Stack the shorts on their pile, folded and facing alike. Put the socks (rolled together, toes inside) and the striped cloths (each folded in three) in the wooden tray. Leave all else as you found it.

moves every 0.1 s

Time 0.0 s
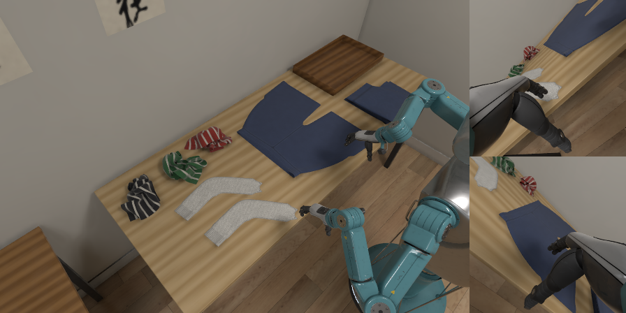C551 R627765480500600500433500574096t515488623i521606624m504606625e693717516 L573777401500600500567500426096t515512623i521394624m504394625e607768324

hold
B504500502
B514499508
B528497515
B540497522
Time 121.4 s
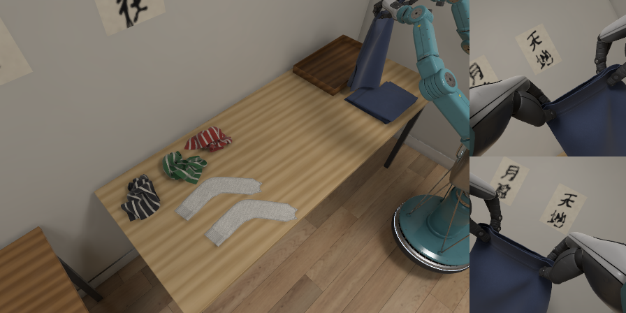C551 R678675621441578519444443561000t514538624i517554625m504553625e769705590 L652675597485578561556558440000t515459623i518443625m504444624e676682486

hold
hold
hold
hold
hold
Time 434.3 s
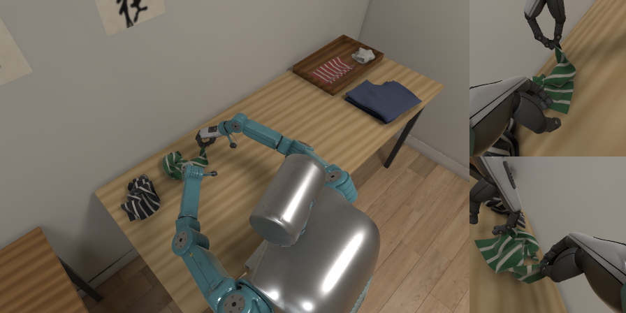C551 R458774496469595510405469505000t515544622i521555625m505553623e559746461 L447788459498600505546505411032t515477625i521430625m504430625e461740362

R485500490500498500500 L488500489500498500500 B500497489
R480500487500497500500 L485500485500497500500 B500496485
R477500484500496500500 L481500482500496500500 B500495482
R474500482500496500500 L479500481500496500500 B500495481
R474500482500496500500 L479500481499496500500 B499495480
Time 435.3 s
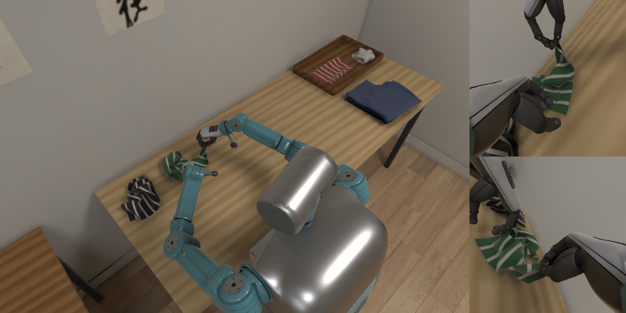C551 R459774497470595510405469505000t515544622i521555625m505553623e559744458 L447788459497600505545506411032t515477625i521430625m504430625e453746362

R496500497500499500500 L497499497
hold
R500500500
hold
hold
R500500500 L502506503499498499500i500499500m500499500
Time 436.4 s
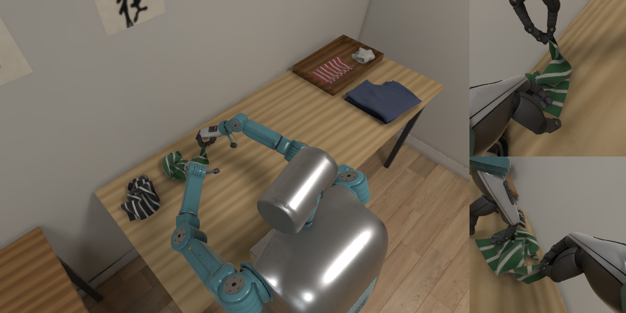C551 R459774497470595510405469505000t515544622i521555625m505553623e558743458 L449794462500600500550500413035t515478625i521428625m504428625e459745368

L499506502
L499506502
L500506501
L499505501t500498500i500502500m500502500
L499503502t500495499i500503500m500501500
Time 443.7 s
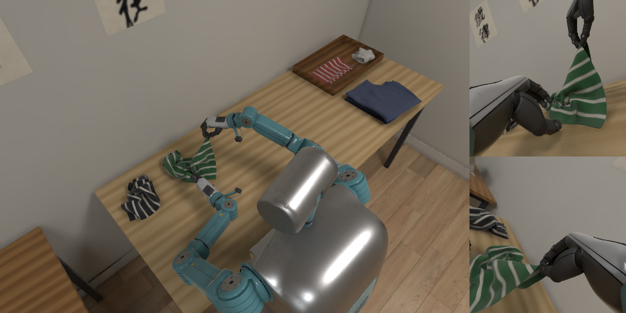C551 R465756495459591510412458520000t515544622i521555625m505553623e569745462 L457789457466566567570566471040t515481624i521426626m504426625e459762352

hold
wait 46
R498492497500501500500 L499496488503500499500
R495483495500502500500 L498492477507501498500
R494478492500503500500 L496491472508501497500
R494478493500503500500 L497492473508501497500e485502475
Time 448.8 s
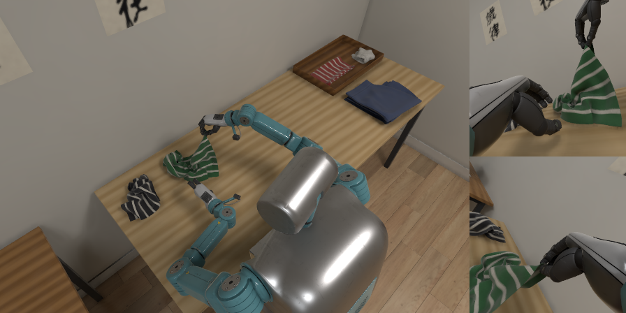C551 R463749492459591511412458523000t515544622i521555625m505553623e567743462 L456785448469560573572566476040t515481624i521426626m504426625e455763345

R495479494500503500500 L497492474508501497500e486501475
R495478493500503500500 L497492473508501497500e488501474
R495478492500503500500 L497491473508501497500e490501474
R494478491500503500500 L498491473509501496500e491500474
R492478482500505500500 L498490474511501494500
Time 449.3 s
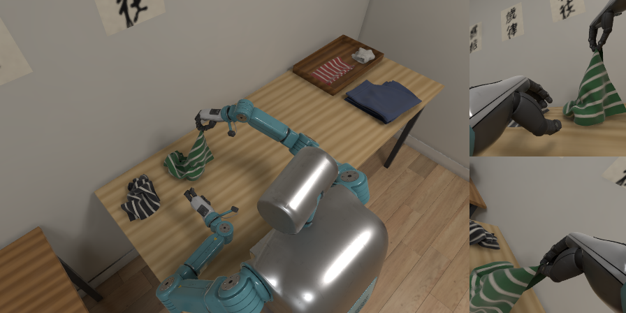C551 R460738489460591513414458528000t515544622i521555625m505553623e563739462 L456780434474550583575564485040t515481624i521426626m504426625e449764331

R490475470500507500500 L499488474513502492500
R489474464500508500500 L500487474514502491500
R489474464500508500500 L500486474514502491500
R489475464500508500500 L500486474514502491500
R490475464500508500500 L501487476513502491500t500502500i500498500m500498500e496497479
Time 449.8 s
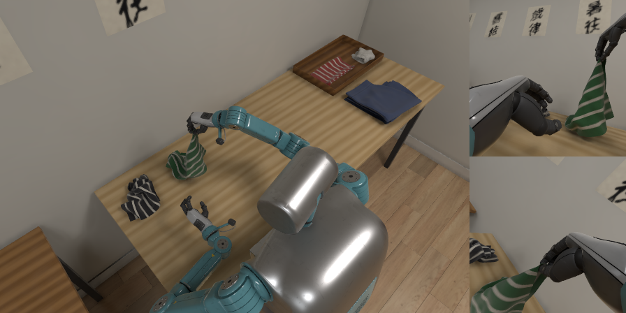C551 R455725470462591519419458540000t516544622i521555625m505553623e553735459 L456773420484531594585553497040t515481624i521426626m504426625e446764316

R495481467500508500500 L506492484511500492500e500501490
R499487471500508500500 L510496493509499494500t500503500i500498500m500497500
R502490474500508500500e487491494 L513499498507498495500i500498500
R502490473500507500500e489486496 L512499498506498495500t500503500i500498500m500498500
R502490472500507500500e490482497 L512499498507499495500i500497500m500498500
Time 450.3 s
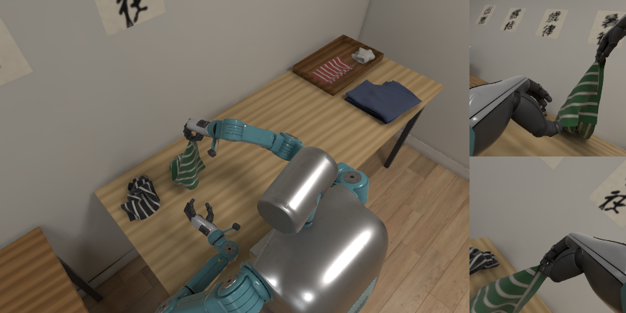C551 R455718456464590523425457550000t516544622i521555625m505553623e544729455 L461770417485520597590544505046t515484624i521423626m504423625e449767315

R502491475500507500500e490481497 L512499498506499495500m500498500
R502494485500505500500e493487498 L508500499504499497500
R500498495500502499500
hold
hold
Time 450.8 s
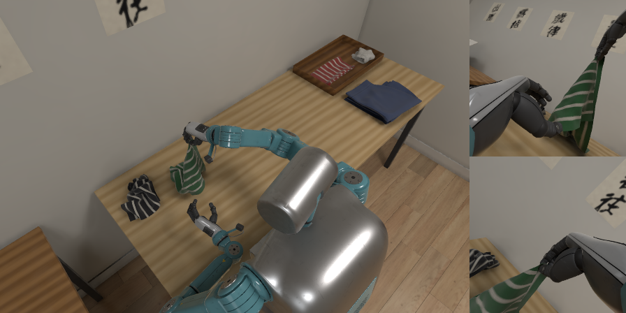C551 R455716450467591526428458556000t516543623i521555625m505553623e541724454 L464770417485514598591540509049t514485624i521421626m504421625e452769316

hold
hold
hold
L500500501
hold
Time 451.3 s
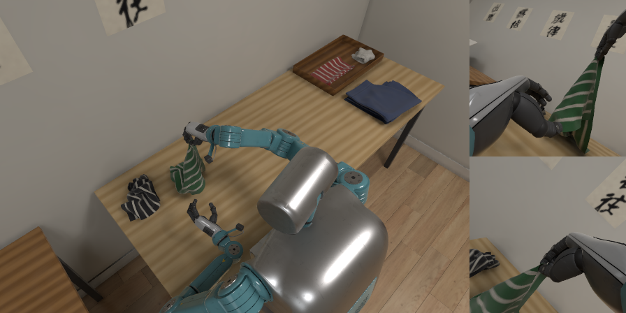C551 R456716450467591526428458555000t516543623i521555625m505553623e541724454 L464770417485514598591540509049t514485624i521421626m504421625e452769316

hold
hold
hold
hold
hold
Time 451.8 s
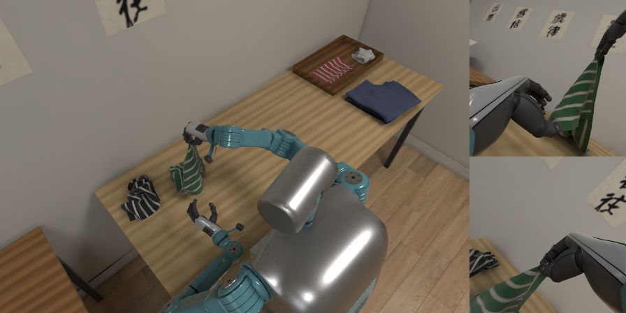C551 R456716450467591526428458555000t516543623i521555625m505553623e541724454 L464770417485514598591540509049t514485624i521421626m504421625e452769316

hold
hold
hold
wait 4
R501498499 L500498500e506504495
R501492499e496502492 L501492500e523510482
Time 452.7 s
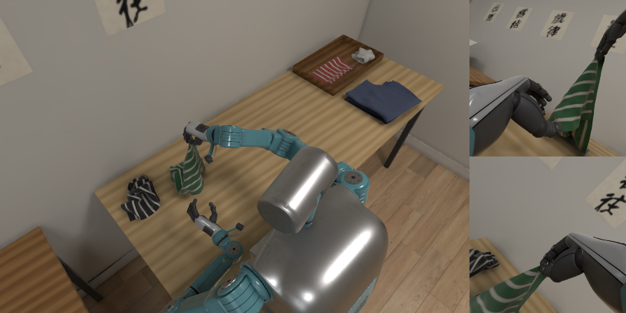C551 R456715450467591526428458555000t516543623i521555625m505553623e542723454 L464770417485514598591540509049t515485624i521421626m504421625e452770315

R501482499e494500484 L502483500e539510473
R501475498e494494481 L501476499e547504473
R501472499e494489481 L500473499e548499477
R500476501e495488482 L500475499e546496483
R499479501e496489483 L499479499e546494487
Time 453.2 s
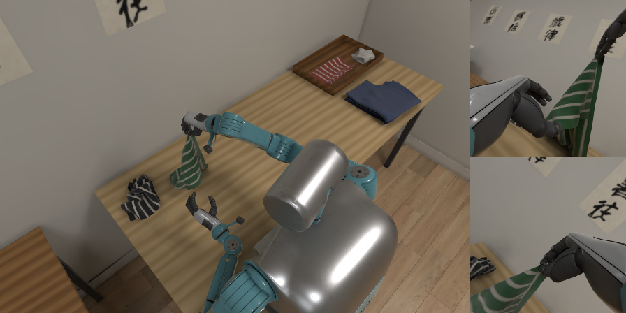C551 R456702449467591526428458555000t516543623i521555625m505553623e538720445 L465756417485515598591540508050t515485624i521421626m504421625e475771304

R499485501e498492484 L499485500e546492491
Re498499485 L500493500e543494494
R499500501 L500499500e528499497
Le512502499
hold
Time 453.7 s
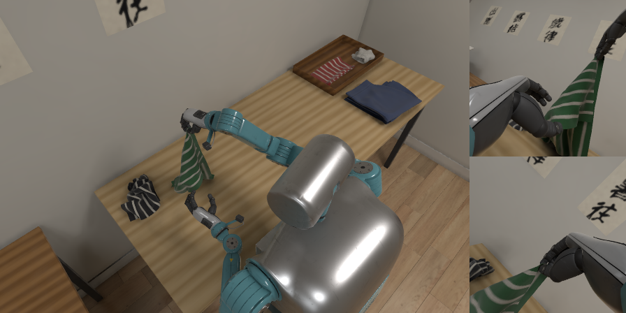C551 R455700450467591526428458556000t516543622i521555625m505553623e538719440 L464754417485515598591540508050t515485624i521421626m504421625e492769301

hold
hold
L503499502498498506500i500501500
L504500504495496513500t501499500
L505500504494496517500m500501500
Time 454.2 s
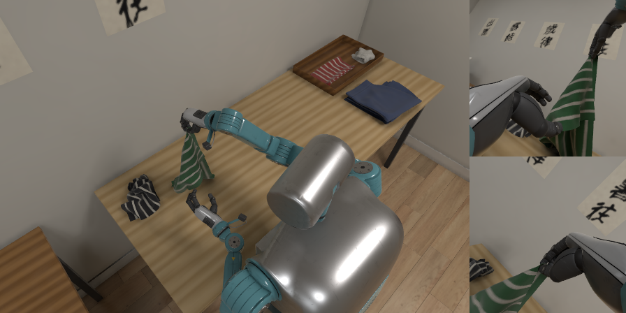C551 R456700450467591526428458555000t516544622i521555625m505553623e538718440 L465754418479517596585551510049t515485624i521421626m504421625e493770303

L505500504494496517500m501500500
L505500504494496516500i500501500m500502500
L505500504494495516500m500501500
L505500504494495516500t500496500i500503500
L504500505495496517500t500499500i500501500m500501500
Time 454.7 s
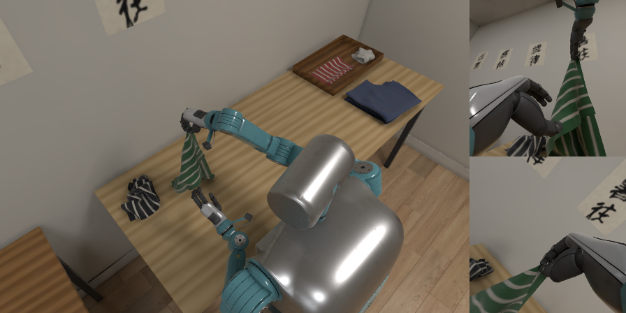C551 R456699450467591526428458555000t516544622i521555625m505553623e538718440 L467754420466519592566575509045t515483624i521423626m504422625e493770306

L504500505494496517500t500497500i500503500
L505501504494496516500t500500501i500501500m500502500
L505500504494495516500
L505501504494495516500m499500500
L504501504494496516500m500501500
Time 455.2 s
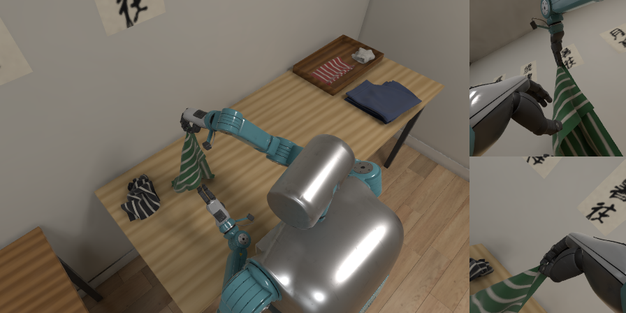C551 R456699450467591526428458555000t516544622i521555625m505553623e538718440 L469754422453517586540592504043t515482625i521425626m504424625e491770309

L504501504494496516500t500499499i500501500
L504501504494496516500
L505501505494496516500t500499500
L505501505494495517500m500501500
L505501505494495517500
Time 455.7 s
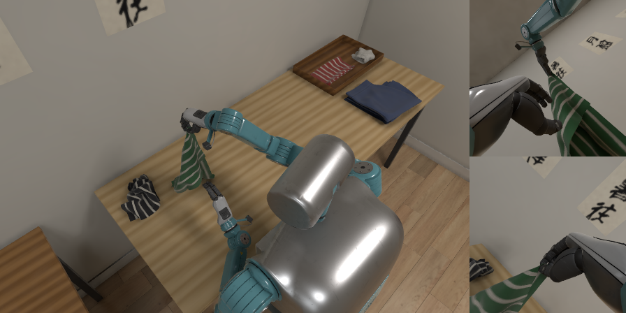C551 R456699450467591526428458555000t516544622i521555625m505553623e538718440 L471755424441510580510599495041t515481625i521425626m504425625e489769312

L504502505494496516500
L504502505493496516500t500499500m500501500
L504502506493496517500
L504503506493496517500
L504503506492496517500
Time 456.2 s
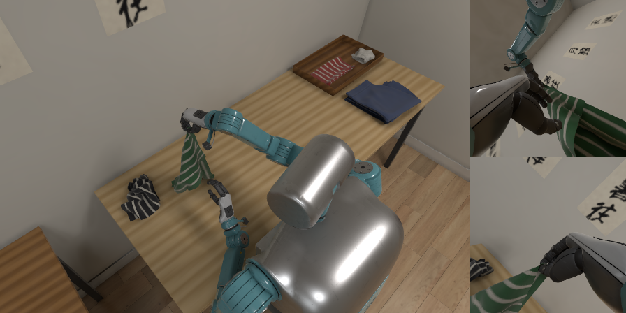C551 R456699450467591526428458555000t516544622i521555625m505553623e538718440 L473756427433501574481597482040t516481625i521426626m504426625e487769315

L504503506492496517500i500501500
L504503506492496517500
L504503506493496517500
L504502506493496517500
L504503506492496517500t500499500m500501500
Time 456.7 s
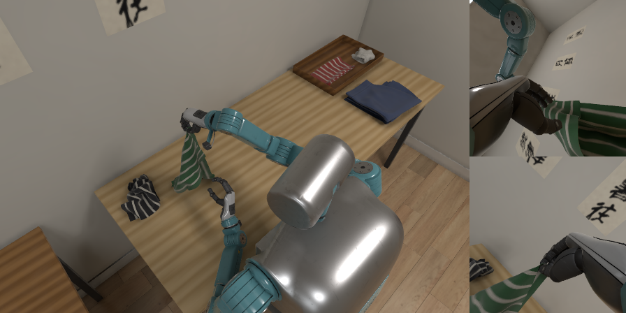C551 R456699450467591526428458555000t516544622i521555625m505553623e538718440 L475756430429489570455583466039t516481625i521426626m504426625e485768317

L504503506492496517500
L504503506493496517500
L504503506493496517500e501500501
L504503506493496517500i500501500e500500501
L504503506492496517500e493498502
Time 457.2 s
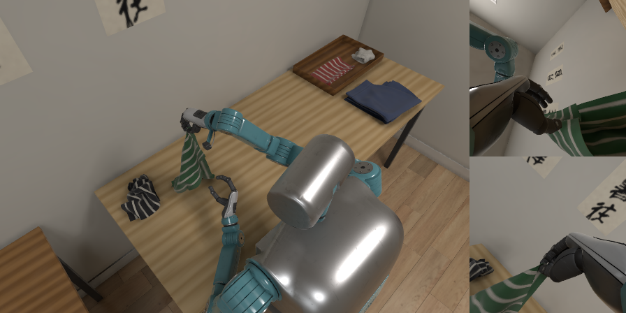C551 R456699450467591526428458555000t516544622i521555625m505553623e538718440 L477758433429477566436559452038t516480625i521427626m504427625e484768318

L503502506492496517500e491497502
L503502505493496517500e495498502
L503503505493496517500t499499500
L503503506492496517500
L503502506493496516500
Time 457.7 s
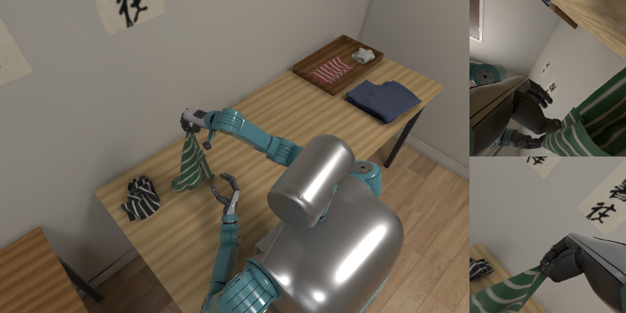C551 R456699450467591526428458555000t515544622i521555625m505553623e538718440 L479759436433464565426530440037t515479625i521427626m504427625e482767319

L502501503496497510500
hold
hold
hold
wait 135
R501502499 L495497493500499494500
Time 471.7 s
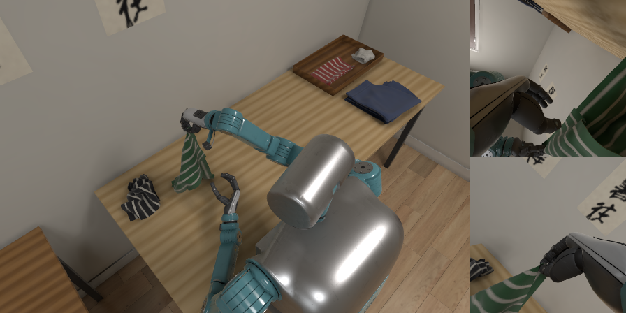C551 R456699450467591526428458555000t515544622i521555625m505553623e538718440 L479759436434462565425524438037t515479625i521427626m504427625e482767319

R502504498500500501500e504502504 L490495485500498487500t500501500i500499500m500499500
R503504497e506501506 L488494481500498484500
R503504497e506500506 L487493481500497484500t500502500i500498500m500498500
R503505498501500500500e506501506 L487493482500497484500m500499500
R503505498501500501500e506501506 L487494482500497484500t500502500m500499500
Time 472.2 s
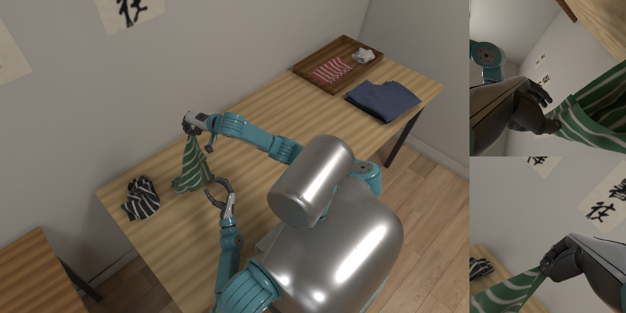C551 R457702449466590527429457555000t515544622i521555625m505553623e540719442 L473756427424481562437543435040t515480625i521426626m504426625e488769309

R503504498e506500506 L487493482500497484500i500499500m500499500
R503504498e506499506 L487493481500497484500t500502500i500499500m500498500
R503504497e506499506 L487493482500497484500i500499500m500499500
R503505497500500501500e506500506 L487493482501497484500i500498500m500499500e526501488
R503505498e506500506 L487493482501497484500m500499500e528500490
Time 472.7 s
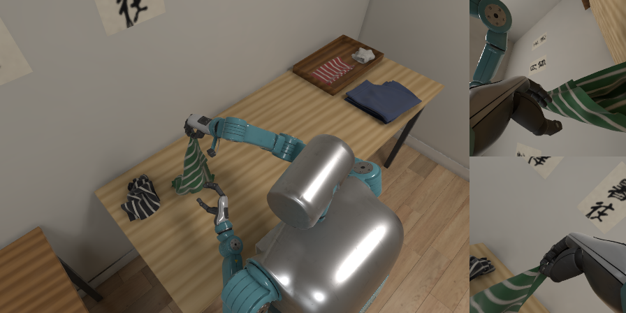C551 R458704447464589527430455555000t515544622i521555625m505553623e543719446 L466754417419504558455559433044t515482625i521424626m504424625e501770301

R503505498e506500505 L486494483500497485500t500501500e533499494
R503505498501500501500e507500505 L486496486500497485500m500499500e529499499
R504507497t502514494e508501506 L486498490501497484500t500502500i500499500m500499500e504499498
R504508497501499501500e508501506 L485501493500497484500m500499500e481500495
R504508496e508501506 L484502494500497484500i500498500m500498500e473500495
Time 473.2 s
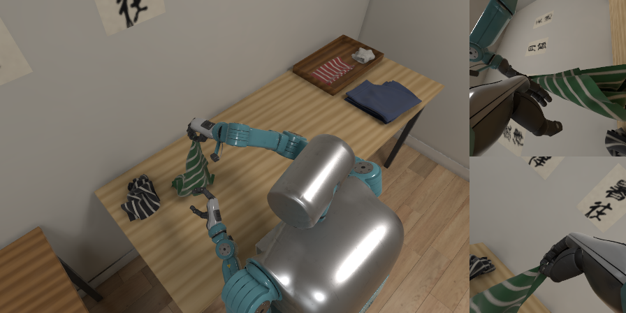C551 R460707446463588528430453554000t515544622i521555625m505553623e547719449 L458753410420527554477569432047t514484625i521423626m504422625e507770298

R504507496 L485502493500498484500i500499500m500499500e475499495
R504507497501499501500 L486502493500498484500t501501500i500499500m500499500e478498496
R504507497 L485501493500497484500
R504507497501500501500 L485502493500497484500t500502500i500499500m500499500
R504507497501500501500 L485501493500497484500
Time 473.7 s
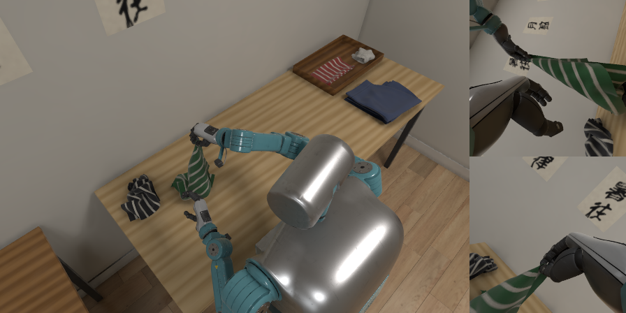C551 R462711444461587529430451553000t515544622i521555625m505553623e550722450 L451755407429549551501573432049t515485625i521421626m504421625e495769296

R504508497 L485502493500497484500i500498500m500498500
R505508497500499501500 L484501493500497484500m500499500
R505508497501499501500 L484502492500497484500t500501500m500499500
R504507497 L484501493500498484500m500499500
R504507497501500501500 L484502493500498484500t500502500i500499500
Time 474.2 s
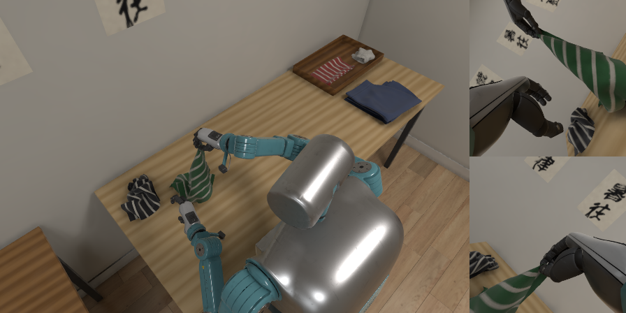C551 R465715443459586530431449551000t515544622i521555625m505553623e553726450 L443756402444568548526569433052t515487625i521419626m504419625e486767296

R504507497 L484502493500497484500m500499500
R504507497501499501500 L485502493500497484500i500498500m500499500
R504507497501499501500 L484501493500497484500m500499500
R504507497 L484502493500497486500
R502505498500500501500 L490501495500498491500
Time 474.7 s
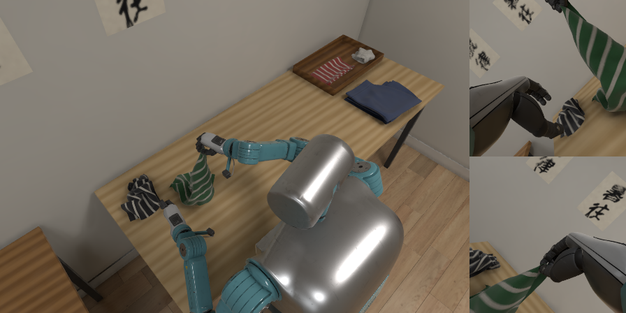C551 R467719441457585531431447550000t515544622i521555625m505553623e556729450 L435758399463581546548559435055t515488625i521418626m504418625e478765296

R501502499
hold
hold
hold
hold
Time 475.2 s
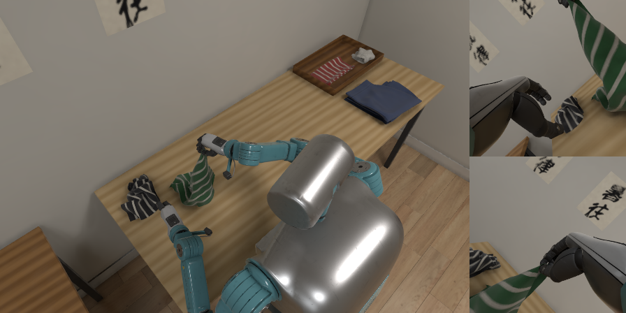C551 R467719441457585531431447550000t515544622i521555625m505553623e556730450 L435758398465582546550558435055t515488625i521418626m504418625e478764296

hold
hold
hold
hold
hold
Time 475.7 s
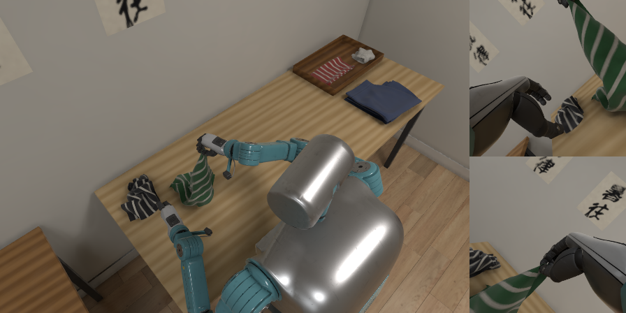C551 R467719441457585531431447550000t515544622i521555625m505553623e556730450 L435758398465582546550558435055t515488625i521418626m504418625e478764296

hold
hold
hold
B499499501
B496494505
B492486510
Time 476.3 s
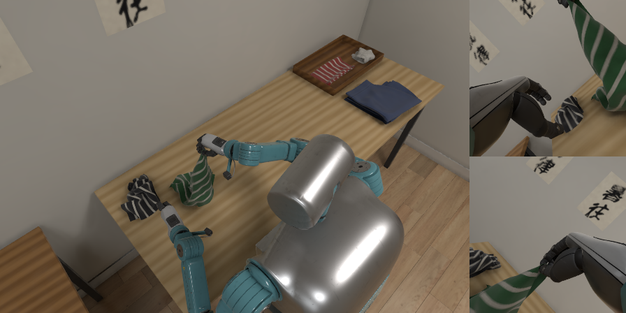C551 R467719440457585531431447549000t515544622i521555625m505553623e557730450 L435758397465582546550558435055t515488625i521418626m504418625e479764295

B487476516
B482468522
B478461528
B475455532
B472450535
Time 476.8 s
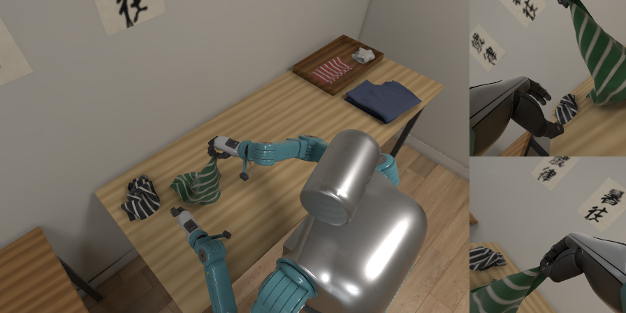C551 R479719437454585527427447543000t515544622i521555625m505553623e567730455 L451758391461582542556558440055t515488625i521418626m504418625e504764294

B470446538
B469443541
B469441542
B469441541
B469442540
